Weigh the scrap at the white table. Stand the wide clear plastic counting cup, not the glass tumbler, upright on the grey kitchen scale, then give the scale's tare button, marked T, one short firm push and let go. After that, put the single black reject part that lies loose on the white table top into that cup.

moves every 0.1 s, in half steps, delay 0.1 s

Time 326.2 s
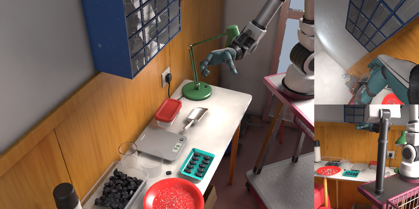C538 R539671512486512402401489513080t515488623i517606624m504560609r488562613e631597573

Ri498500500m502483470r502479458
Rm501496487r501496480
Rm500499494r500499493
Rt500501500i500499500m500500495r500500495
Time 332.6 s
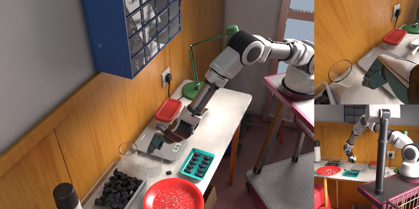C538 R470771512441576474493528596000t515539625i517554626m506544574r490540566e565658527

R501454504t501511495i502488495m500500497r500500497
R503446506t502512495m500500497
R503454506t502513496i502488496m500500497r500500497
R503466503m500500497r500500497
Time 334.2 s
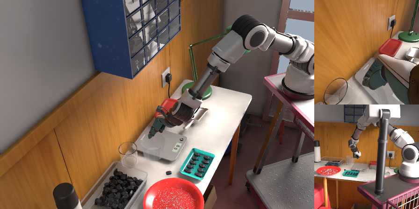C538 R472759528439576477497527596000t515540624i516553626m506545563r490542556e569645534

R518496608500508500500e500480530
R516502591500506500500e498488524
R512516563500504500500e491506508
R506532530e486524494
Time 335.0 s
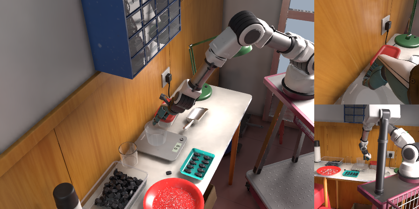C538 R476766554438576481503527596000t515540624i517553626m506545563r490543556e567645538

Rt500497500i499503500
Rt500495500i499505500
R503498500t500490500i498511499m500498503r500498504
Rt500493500i499508500m500499507r500499505
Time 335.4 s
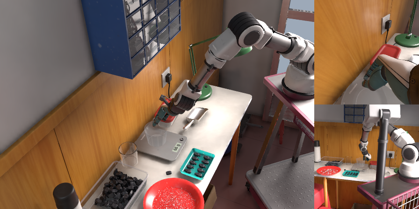C538 R476767553438576481503527596000t515536624i516557626m507545563r490543556e567646538

Rt500496500m500500506r500500506
R503494500t500495500i500505500m500500503r500499506
R506478500t500494500i500505500m500500502
R511460498t500495500m500500502r500499503
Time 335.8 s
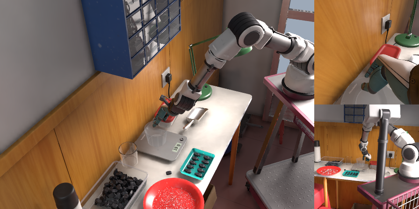C538 R476767554438576481503527596010t515529624i515565626m507544569r490542562e567645538

R524442491500498500500t500495500i499504500m500500502
R540438482500496500500i500503500m500500502r500500501
R565456464500492500500m500500502
R583488451501488499500i500501500m500500502
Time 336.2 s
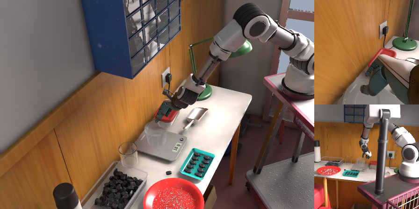C538 R483756551439576479501527596019t515523624i515571626m507543572r490540566e576634539

R590504444502486496500
R589510446502486496500
R578526452503488497500
R561542463501492499500e519522444
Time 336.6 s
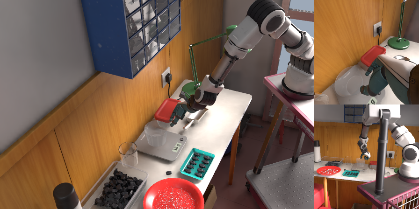C538 R498757541442578475493526596020t515522624i515571626m507543573r490540566e583631532

R541558476e501540445
R525562485500498500500
R514554492
R512540495
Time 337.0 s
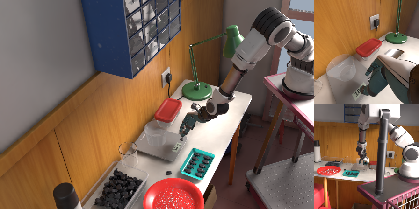C538 R508768535444578473490526596020t515522624i515571626m507543573r490540566e585637522

R506518497
hold
hold
hold
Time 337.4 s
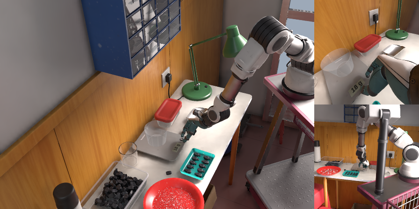C538 R509774534444578473489526596020t515522624i515571626m507543574r490540566e583642519

R500500503
R500504506
R500506506
R501506504
R501508501
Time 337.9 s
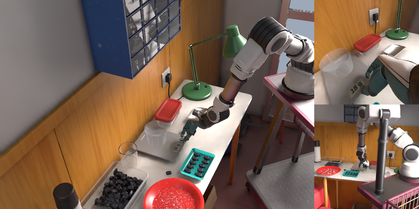C538 R509775535444578473490526596020t515522624i515571626m507543574r490540566e582642519

R503510500
R501510499
R501508499
R501508501
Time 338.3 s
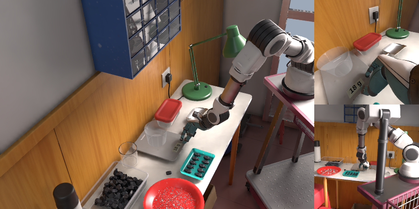C538 R508778535444578473490526596020t515522624i515571626m507543574r490540566e581645518

R501510501
R503510500
R503510500
R501512499
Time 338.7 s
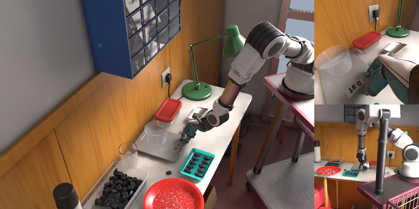C538 R508779536443578473490525596019t515522624i516570625m507543574r490540566e580646517

R501496499
R502494496i498505501
hold
hold
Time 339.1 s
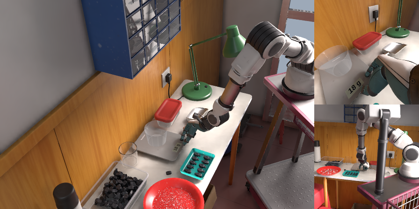C538 R509779536444578473489525596019t515522624i515570625m507543574r490540566e580646517

Ri499504500
hold
R501490499
R501468499
R499448493i499503501
R491440476i500499500
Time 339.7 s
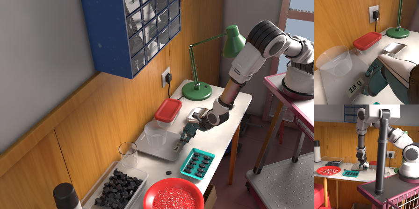C538 R508776535444578473490526596021t515522624i514574625m507543574r490540566e582642519

R487446466i500498500
R491468476i501497500
hold
hold
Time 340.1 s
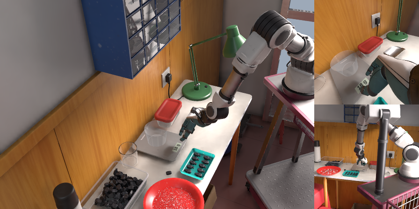C538 R506767530444578473490526596021t515522624i515572626m507543574r490540566e585637521

R503498500
hold
hold
hold
R503498500
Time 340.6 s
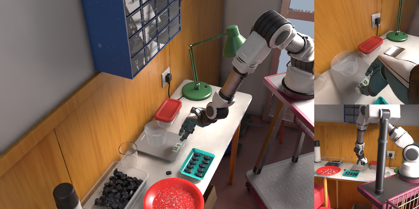C538 R506767530444578473490526596020t515522624i515571626m507543574r490540566e585637521

hold
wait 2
Rt500498501i499504501
Rt500489502i499514502
Rt500477501i499525500
